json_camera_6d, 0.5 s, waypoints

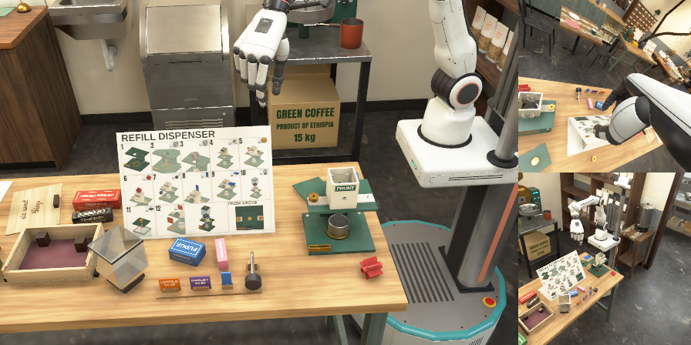R 26 -195 1163, 4 80 60, -50 54 -68, 25, tips 21 34 177, 22 99 178, 9 62 106, -14 57 94, -30 55 85. Base. Camera 940, -3 -80 -61
{"arm": {"position": [0.026, -0.195, 1.163], "rotation": [0.863, 0.275, -0.424, -0.503, 0.539, -0.675], "gripper": 0.025, "thumb": [0.021, 0.034, 0.177], "index": [0.022, 0.099, 0.178], "middle": [0.009, 0.062, 0.106], "ring": [-0.014, 0.057, 0.094], "little": [-0.030, 0.055, 0.085]}, "base": [0.000, 0.000, 0.000]}

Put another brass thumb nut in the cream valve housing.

{"arm": {"position": [-0.054, -0.202, 1.260], "rotation": [0.721, 0.395, -0.570, -0.692, 0.458, -0.558], "gripper": 0.025, "thumb": [0.021, 0.034, 0.177], "index": [0.021, 0.099, 0.178], "middle": [0.009, 0.062, 0.106], "ring": [-0.014, 0.057, 0.094], "little": [-0.030, 0.055, 0.084]}, "base": [0.000, 0.000, 0.000]}
